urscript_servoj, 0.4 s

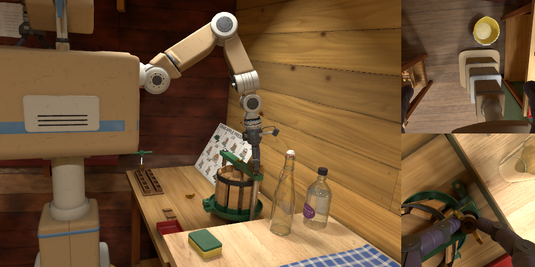R joints 2 132 -120 118 18 5 -72, -121 -636 1080, -11 -17 -98, -84 55 -1, 17, tips 0 -17 146, 0 17 147. L joints 157 -9 -147 71 -48 83 -104, 391 123 1392, 0 0 -100, 0 -100 0, 126, tips 0 75 146, 0 -74 147. Torso joints 659. Base. Camera -1060 -61 1476, 91 -34 -25, -33 -94 6
servoj([0.0295, 2.3004, -2.0979, 2.0511, 0.3172, 0.0911, -1.2526]) # right
rq_move(220) # right
set_thumb([0.000, -0.017, 0.146]) # right
set_index([0.000, 0.017, 0.147]) # right
servoj([2.7406, -0.1540, -2.5643, 1.2368, -0.8369, 1.4429, -1.8155]) # left
rq_move(0) # left
set_thumb([0.000, 0.075, 0.146]) # left
set_index([0.000, -0.074, 0.147]) # left
set_torso([0.659])
set_base([0.000, 0.000, 0.0000])

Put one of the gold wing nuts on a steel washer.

servoj([0.0289, 2.2991, -2.0952, 2.0496, 0.3161, 0.0920, -1.2512]) # right
rq_move(173) # right
set_thumb([0.000, -0.031, 0.147]) # right
set_index([0.000, 0.031, 0.147]) # right
servoj([2.7403, -0.1551, -2.5643, 1.2358, -0.8367, 1.4436, -1.8151]) # left
set_base([0.000, 0.000, 0.0002])
